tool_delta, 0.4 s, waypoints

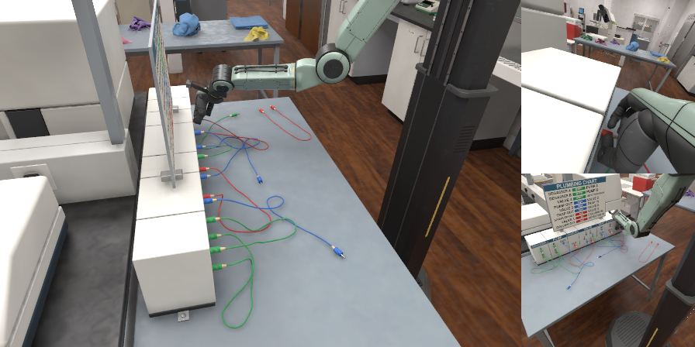R -240 621 1205, -38 92 -6, -16 0 99, 3, tips 23 41 128, 24 75 129, 8 53 88, -13 49 78. Base. Camera 680, 0 58 81, 100 0 0

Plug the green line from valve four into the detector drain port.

R473514450500497497505t499495501i499501501m500500502r500499502 B500500500
